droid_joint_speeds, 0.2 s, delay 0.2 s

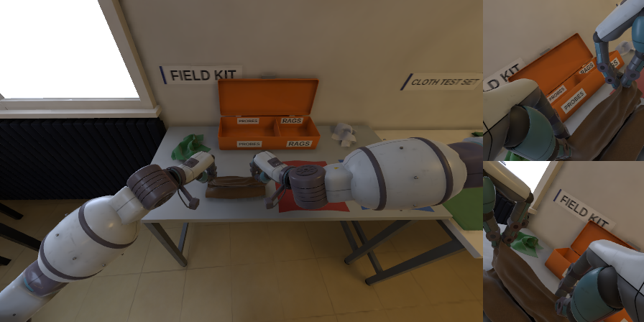R joints 113 52 -118 134 4 -56 95, 611 -60 956, 35 17 -92, 84 38 39, 0, tips 23 56 151, 30 71 154, 6 66 152. L joints 38 44 -30 135 21 -62 32, 610 111 956, 36 -16 -92, -84 37 -39, 0, tips 19 -49 154, 27 -62 155, 5 -61 155. Torso joints 483. Base. Head 0 45. Camera 195 0 1449, 71 0 -71, 0 -100 0

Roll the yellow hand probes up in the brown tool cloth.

[-0.28, 0.13, 0.01, 0.07, -0.60, 0.02, 0.12, 1.00, 0.000, 0.000, 0.000, 0.000, 0.000, 0.000, 0.000, 0.000, 0.000, -0.35, 0.08, 0.09, 0.06, -0.23, 0.44, 0.01, 1.00, 0.000, 0.000, 0.000, 0.000, 0.000, 0.000, 0.000, 0.000, 0.000, 0.000, 0.000, 0.000, 0.00, 0.00, 0.00]
